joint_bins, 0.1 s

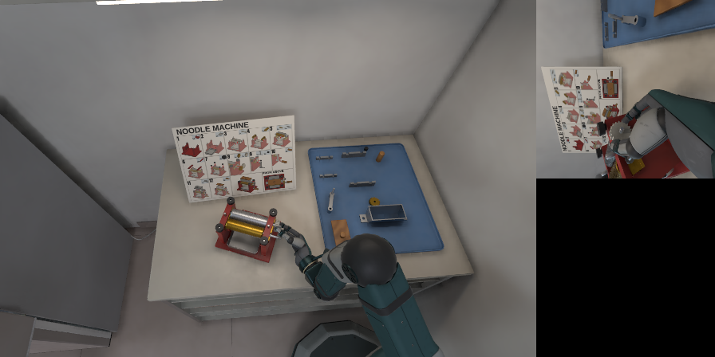R joints 3 45 137 -81 144, 589 -16 102, 89 32 33, 45 -49 -74, 20, tips 14 21 124, 15 69 125, 6 45 63. Torso joints 567. Base. Camera 306 237 1012, 43 -31 -85, -58 -81 0

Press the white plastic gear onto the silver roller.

128 128 128 128 128 66 128 126 128 128 130 128 128 128 128 128 128 128 128
